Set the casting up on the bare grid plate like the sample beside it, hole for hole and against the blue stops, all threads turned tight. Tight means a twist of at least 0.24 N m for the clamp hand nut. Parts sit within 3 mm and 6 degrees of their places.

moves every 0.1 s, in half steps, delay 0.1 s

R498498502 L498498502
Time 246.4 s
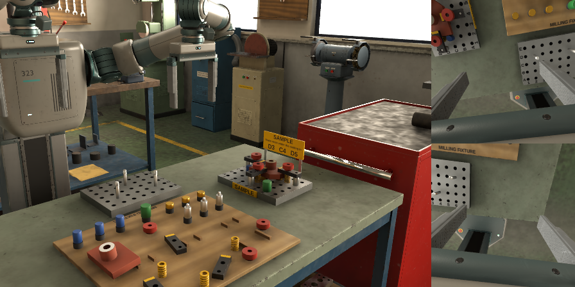C518 R392568502500600500424500435128e313513474 L483576561500600500424500435128e500523643

B500499503
B498498511
B496496523
B495494535
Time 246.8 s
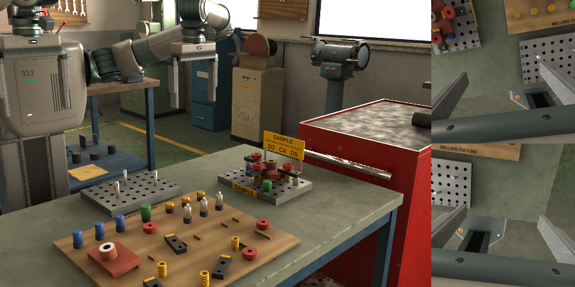C518 R394568503500600500426500433128e314513474 L483576563500600500426500433128e499523645

B494491545
B492490554
B491488563
B490487570
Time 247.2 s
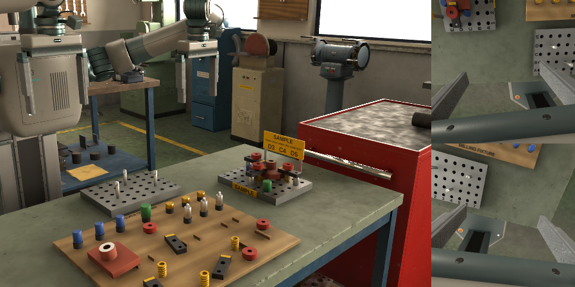C518 R405568511500600500436500423128e329513471 L486576583500600500436500423128e491523664

B490485576
B489485579
B489484581
B489485581
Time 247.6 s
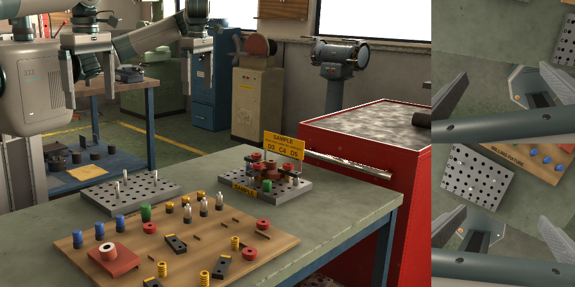C518 R421568527500600500454500411128e355513471 L483576615500600500454500411128e472523694

B489485580
B489486577
B490486572
B491488565
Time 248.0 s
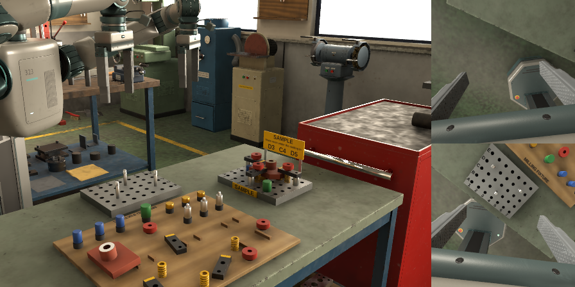C518 R433568547500600500476500403128e382513477 L474576647500600500476500403128e444523721

B492489556
B494491547
B495493537
B496496526
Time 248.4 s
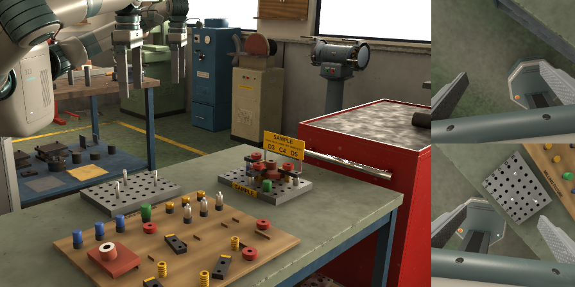C518 R439568561500600500491500400128e400513485 L463576666500600500491500400128e421523736

B498498514
hold
hold
hold
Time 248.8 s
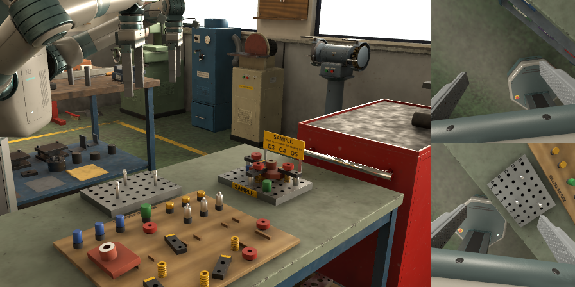C518 R440568565500600500495500400128e406513488 L461576671500600500495500400128e413523740

hold
hold
R511498486500500500492
R529498467500502500477
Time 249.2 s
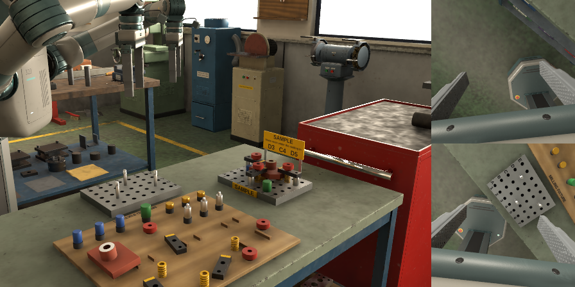C518 R440568565500600500495500400126e406513488 L461576671500600500495500400128e413523740

R552498442
R567498423500504500484
R576498411e493526476
R582500406500504498484e495524480
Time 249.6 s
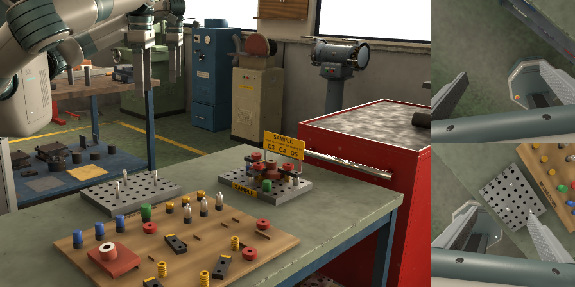C518 R450568555499600500493500400089e405517485 L461576670500600500495500400128e413523740

R582506406e499524484
R582516408498504498483e506528490
R576538413e508534490
R571560421498504498484
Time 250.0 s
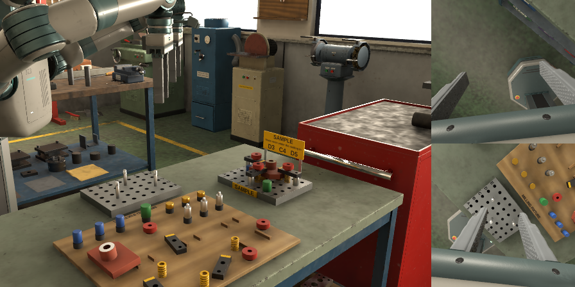C518 R464569539499600500491500400056e404521481 L461576670500600500495500400128e413523740

R557584434
R546600448500504498495
R534612461
R527618469500504498500e509558488
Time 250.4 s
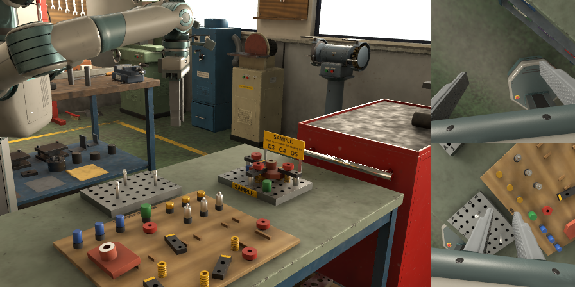C518 R474584527499600500489500401035e405529479 L461576670500600500495500400128e413523740

R519622479e508554490
R511622486500504498500
R506622492
R504614494500504498500
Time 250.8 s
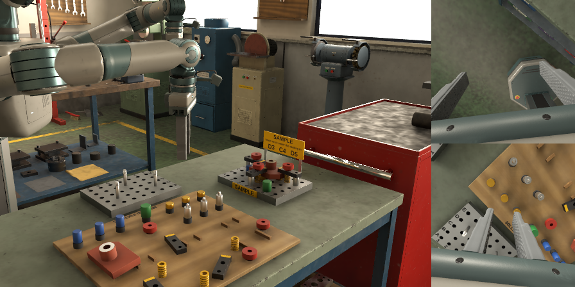C518 R478606524500600500488500401035e406539476 L461576670500600500495500400128e413523740

R502596496
R500570500
R498538500
hold
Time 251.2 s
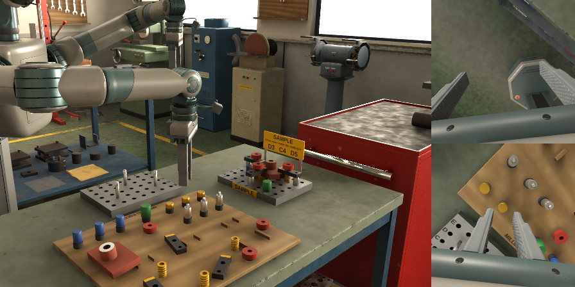C518 R479622523500600500486500401035e407547475 L461576670500600500495500400128e413523740

hold
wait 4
R496496502
hold
hold
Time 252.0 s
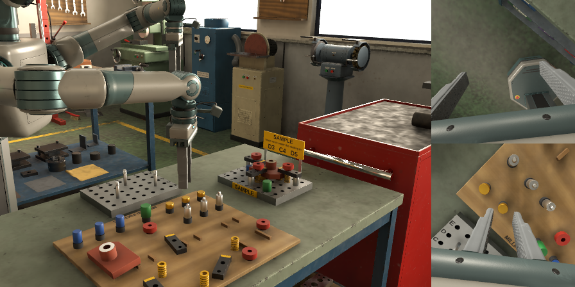C518 R479623523500600500486500401035e407549475 L461576670500600500495500400128e413523740

hold
R500512500
R502530500
R502548500
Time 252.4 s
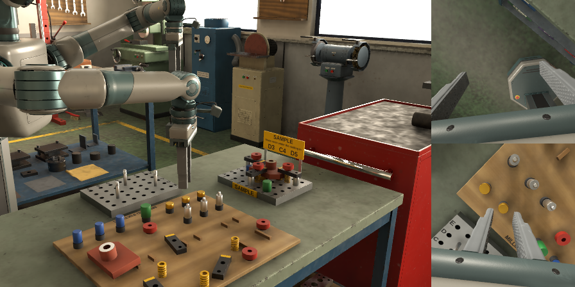C518 R479624523500600500486500401035e407549475 L461576670500600500495500400128e413523740

R500552500
R500544502e512518509
R498534500
R498518500
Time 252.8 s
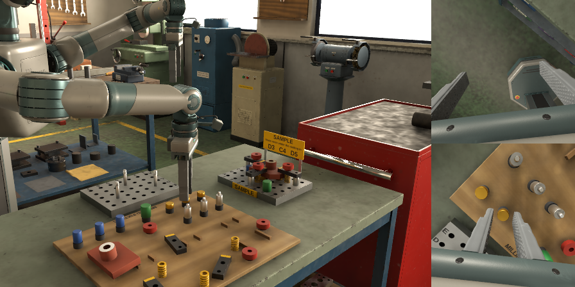C518 R479633523500600500486500401035e408553476 L461576670500600500495500400128e413523740

hold
hold
R498498500500500500477
hold
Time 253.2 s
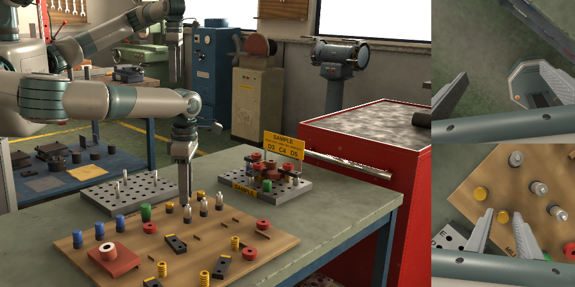C518 R479634523500600500486500401034e408553476 L461576670500600500495500400128e413523740

hold
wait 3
R498484502
R498466502
R498438502
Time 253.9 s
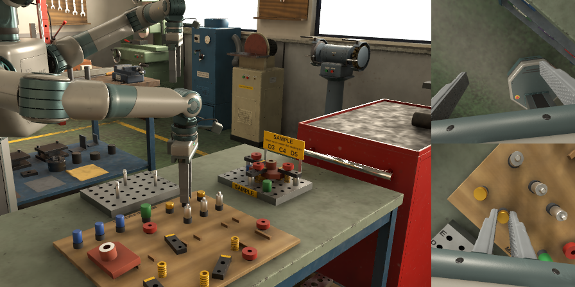C518 R479633523500600500486500401020e408553476 L461576670500600500495500400128e413523740

R494416502
R478400511
R457398522
R427418537e477458487
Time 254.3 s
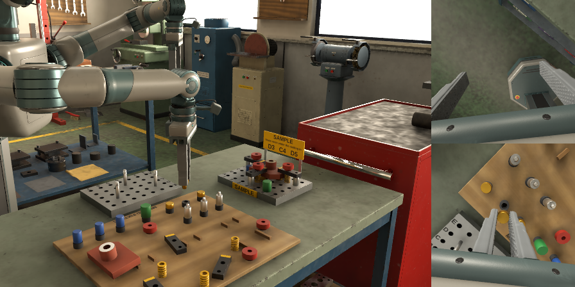C518 R477619524501600500486500401020e407548475 L461576670500600500495500400128e413523740

R404442550e473466483
R390468557e473474483
R386486561500498502500
R384500561
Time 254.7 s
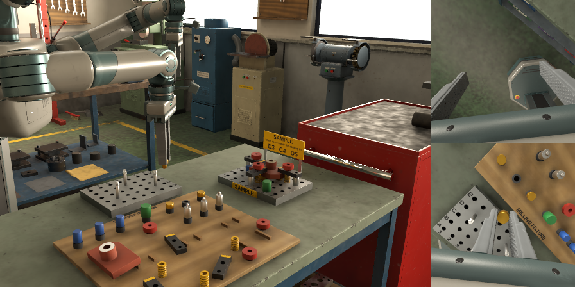C518 R462610532501600500486500401020e402541472 L461576670500600500495500400128e413523740

R386512561
R394532555
R410554546
R439578531e510532502
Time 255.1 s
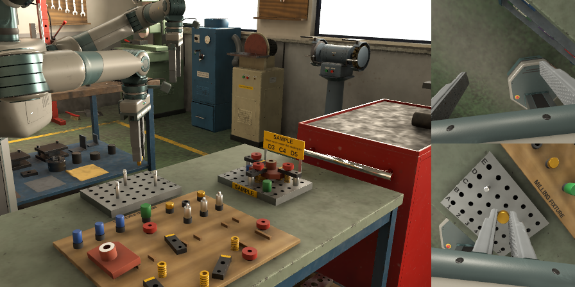C518 R443613542501600499487499401020e399541469 L461576670500600500495500400128e413523740

R469588515
R488576507
R496554502
R498526500
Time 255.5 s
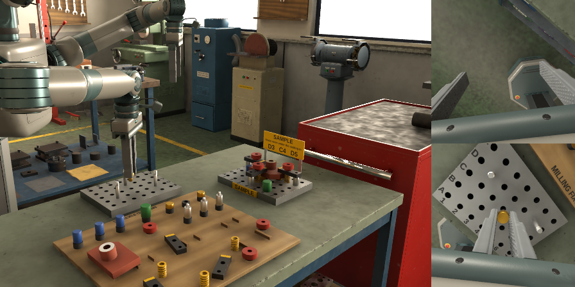C518 R438627545500600500487500401020e400547469 L461576670500600500495500400128e413523740

R498510500
hold
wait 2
R500500500
R500504500
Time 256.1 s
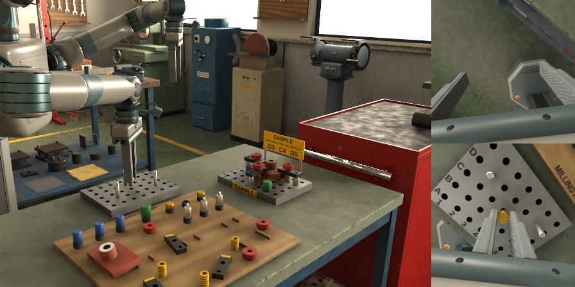C518 R438629545500600500487500401020e401549469 L461576670500600500495500400128e413523740

R500512500
R498518500
R498514500
hold
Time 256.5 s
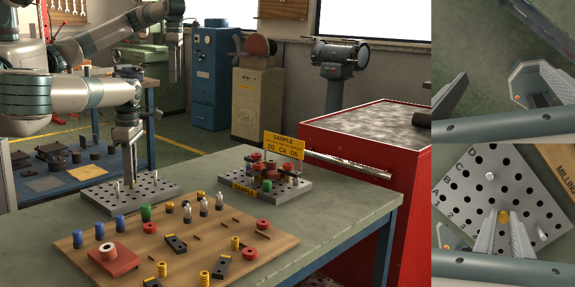C518 R438632545500600500487500401020e401550469 L461576670500600500495500400128e413523740

hold
hold
R498504500
R498512500
R498514500
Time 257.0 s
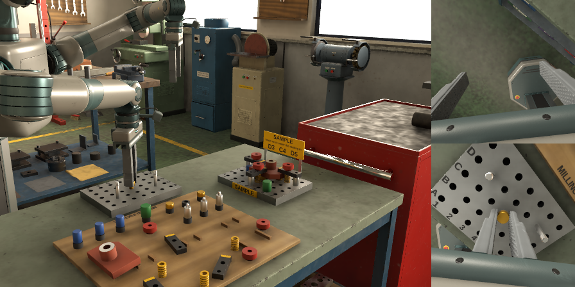C518 R438633545500600500487500401020e401551469 L461576670500600500495500400128e413523740

R498512500500500500510
R498506500500500500507
hold
hold
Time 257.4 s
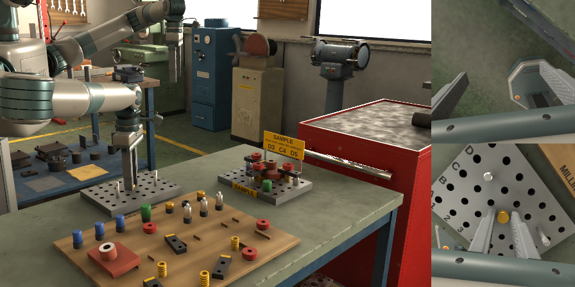C518 R438635545500600500487500401027e401552470 L461576670500600500495500400128e413523740

R498494500
R498478500
R500456500
R502426498e494460500
R506404492500500500503e490450500
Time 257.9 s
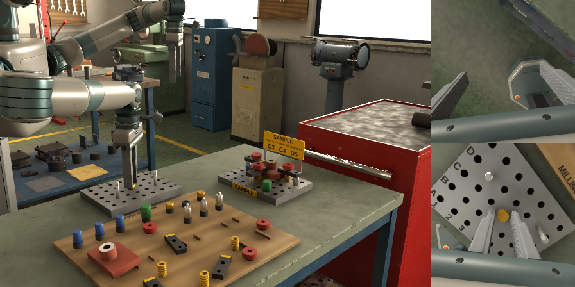C518 R438632545500600500487500401027e401551469 L461576670500600500495500400128e413523740

R529406471e482454493
R552424444500500500503
R575454423
R584474412
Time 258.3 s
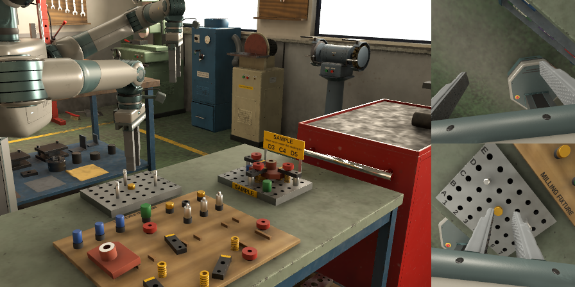C518 R442617541500600500487500401033e398543468 L461576671500600500495500400128e413523740

R588492408
R588502408
R584518412e508512504
R577532419498500498503
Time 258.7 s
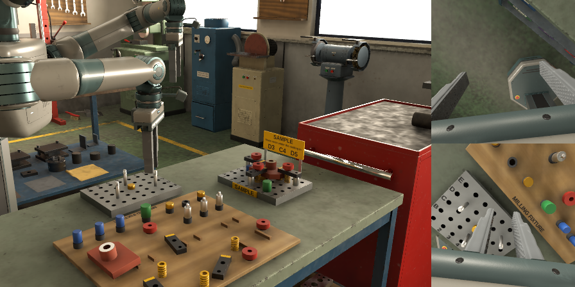C518 R458614525499600501487501401033e396544466 L461576670500600500495500400128e413523740

R556544442
R533546467
R511534488
hold
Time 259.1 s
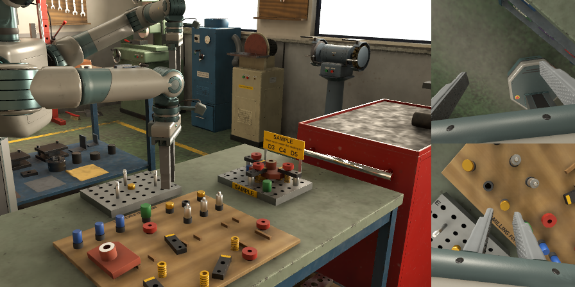C518 R469621514499600501487501401036e397547467 L461576670500600500495500400128e413523740

hold
R498500502
hold
hold
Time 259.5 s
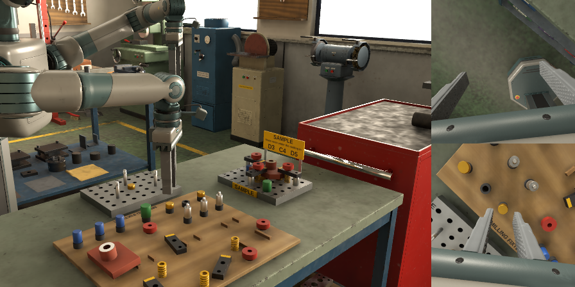C518 R469623513500600500487500401036e397548467 L461576670500600500495500400128e413523740

hold
hold
R496514500
R498530500
R498546500
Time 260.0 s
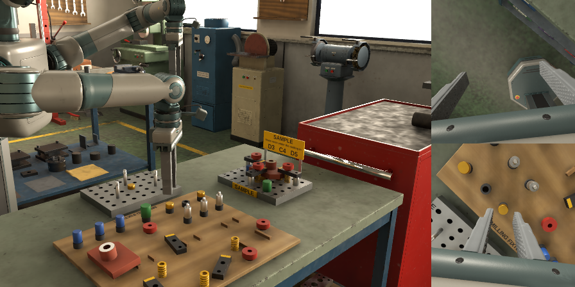C518 R469623514500600500487500401036e397549467 L461576670500600500495500400128e413523740

R498550500
R498544502
R498534502
R498518502
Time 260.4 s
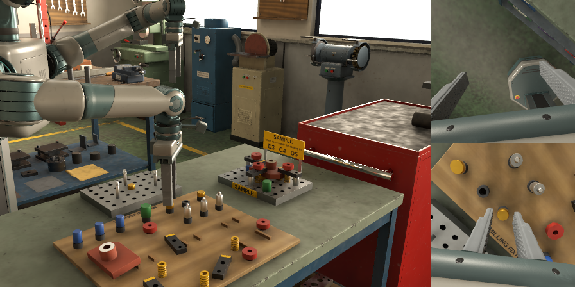C518 R469632513500600500487500401036e398553467 L461576670500600500495500400128e413523740

hold
hold
R498498500500500500476
hold
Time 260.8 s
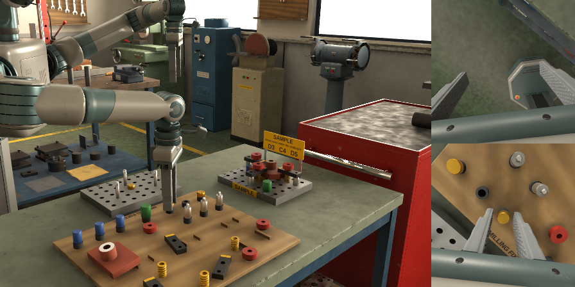C518 R469635514500600500487500401036e398554467 L461576670500600500495500400128e413523740

hold
hold
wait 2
R498482500
R498464500
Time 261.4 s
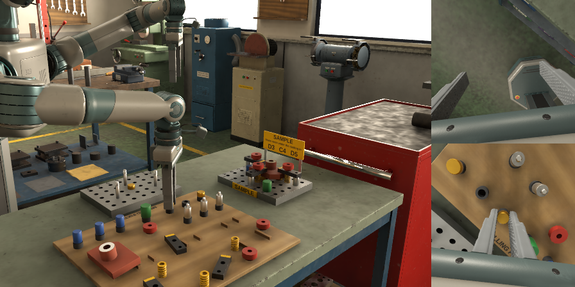C518 R469635514500600500487500401020e398554467 L461576670500600500495500400128e413523740

R498434500e498466502
R494412504
R485398521500496500500
R472396543500494500500
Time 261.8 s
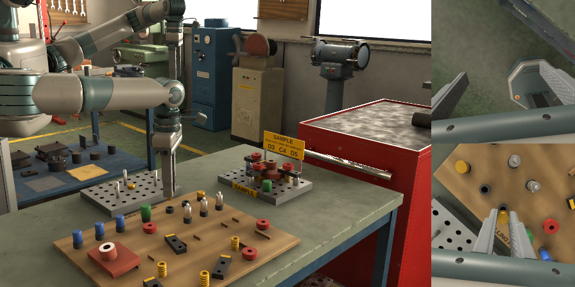C518 R469623514500600500487500401020e397549467 L461576670500600500495500400128e413523740

R455418570500492500500
R440446593500494502500
R430476605500494502500
R429498609500494502500e527484525
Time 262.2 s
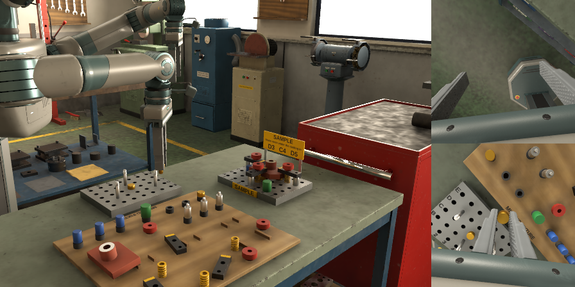C518 R461610526501600500491500400020e397543468 L461576670500600500495500400128e413523740

R434526601500492502500
R442552587
R460578556502496502500
R479590527502498500500
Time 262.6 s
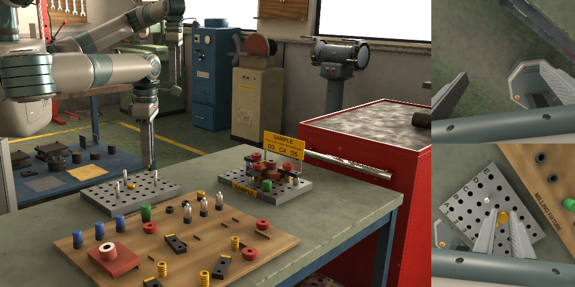C518 R450616543500600499495499400020e402542472 L461576671500600500495500400128e413523740

R494578506
R498556500
R498528500
hold
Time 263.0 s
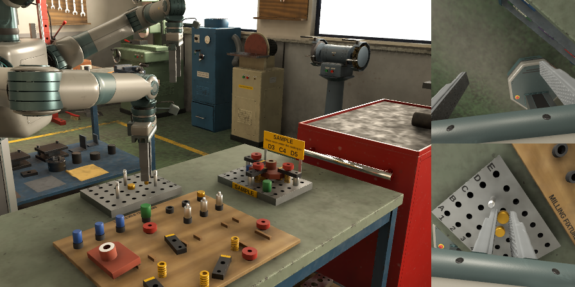C518 R449629545500600500496500400020e405549473 L461576670500600500495500400128e413523740

hold
hold
hold
R500502500
R500506500
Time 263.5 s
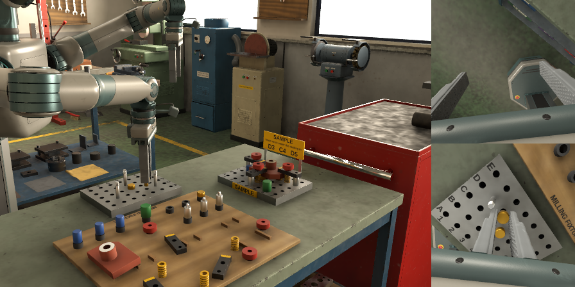C518 R449629545500600500496500400020e405550473 L461576670500600500495500400128e413523740

R500514500
R498518500e506504506
R498514500
hold
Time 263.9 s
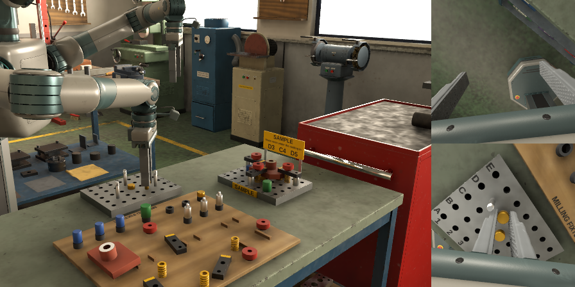C518 R449632545500600500496500400020e405551473 L461576670500600500495500400128e413523740

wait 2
R498504500
R498510500
R498514500
R498512500500500500510
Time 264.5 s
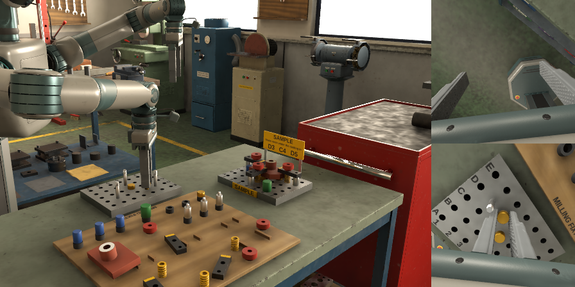C518 R449633545500600500496500400020e405551473 L461576670500600500495500400128e413523740

R498506500500500500507
hold
hold
R498496500
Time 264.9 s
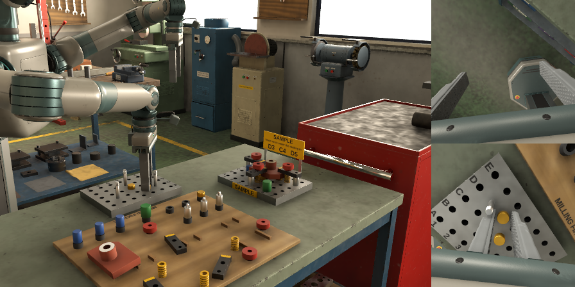C518 R449635545500600500496500400027e406552473 L461576670500600500495500400128e413523740

R498480500
R498458500
R500428500
R506408498500500500503
